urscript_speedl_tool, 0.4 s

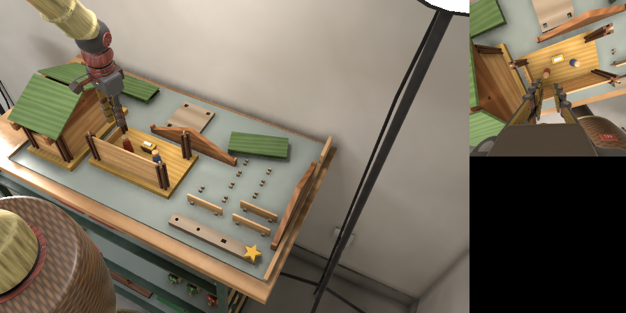R -337 828 826, -2 100 3, 72 4 -69, 22. Base. Camera 1025, 0 77 63, 100 0 0

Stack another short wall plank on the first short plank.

speedl(in_tool([0.048, 0.259, -0.012, -0.03, 0.04, 1.06]), a=5)
rq_move(213)
set_base([0.000, 0.000, 0.000])
